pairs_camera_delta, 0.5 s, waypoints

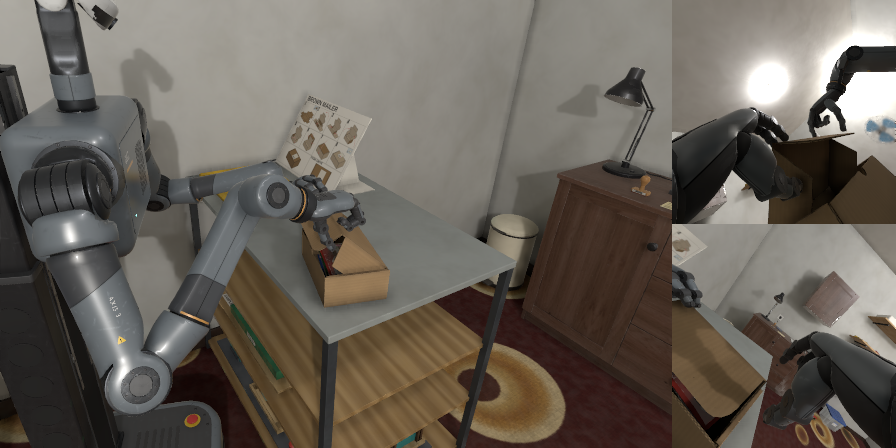R 22 16 914, 36 69 63, 76 -61 23, 46, tips 16 4 124, 27 89 125, 6 44 75, -13 40 67. L -46 -43 1126, 62 61 -50, -18 73 66, 56, tips 16 -11 123, 27 -85 125, 6 -81 125, -13 -41 65. Base. Camera 1447, 5 -89 -46

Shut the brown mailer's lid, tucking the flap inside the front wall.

R: position x=+3 y=-7 z=+1 rotation rx=-12.7 ry=+8.4 rz=+15.5 grip=-1 thumb thumb_x=+0 thumb_y=+1 thumb_z=+0 index index_x=-1 index_y=-1 index_z=+0 middle middle_x=+0 middle_y=+0 middle_z=-1 ring ring_x=+0 ring_y=+0 ring_z=+0 | L: position x=+0 y=+1 z=+0 rotation rx=-0.1 ry=+0.0 rz=+0.0 grip=-1 thumb thumb_x=+1 thumb_y=-1 thumb_z=+0 index index_x=+0 index_y=+2 index_z=+0 middle middle_x=+0 middle_y=+0 middle_z=+0 ring ring_x=+0 ring_y=+0 ring_z=-1 | base forward=+0 left=+0 turn_left=+0.0
